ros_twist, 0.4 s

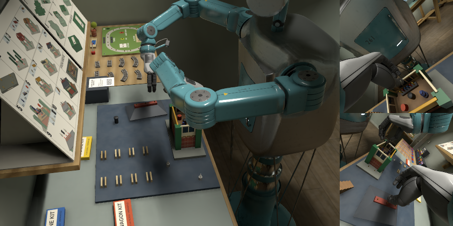R 454 -225 140, 0 6 -100, 10 99 6, 34, tips 15 22 124, 21 71 125, 4 71 126. L 317 -18 154, -7 3 -100, 100 4 -7, 12, tips 15 -33 125, 20 -59 126, 4 -60 125. Base. Camera 562 1007 915, -12 -80 -60, -99 15 -1

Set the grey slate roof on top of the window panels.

right_twist: {linear: {x: 0.065, y: -0.012, z: -0.122}, angular: {x: 0.00, y: 0.00, z: 0.50}}
right_gripper: {position: 0.034}
right_thumb: {thumb_x: 0.000, thumb_y: 0.000, thumb_z: 0.000}
right_index: {index_x: 0.000, index_y: 0.000, index_z: 0.000}
right_middle: {middle_x: 0.000, middle_y: 0.000, middle_z: 0.000}
left_twist: {linear: {x: 0.025, y: 0.057, z: 0.035}, angular: {x: 0.00, y: -0.01, z: 0.64}}
left_gripper: {position: 0.024}
left_thumb: {thumb_x: 0.000, thumb_y: 0.010, thumb_z: 0.000}
left_index: {index_x: 0.002, index_y: -0.007, index_z: 0.000}
left_middle: {middle_x: 0.000, middle_y: -0.011, middle_z: 0.000}
cmd_vel: {linear: {x: 0.000, y: 0.000}, angular: {z: 0.000}}
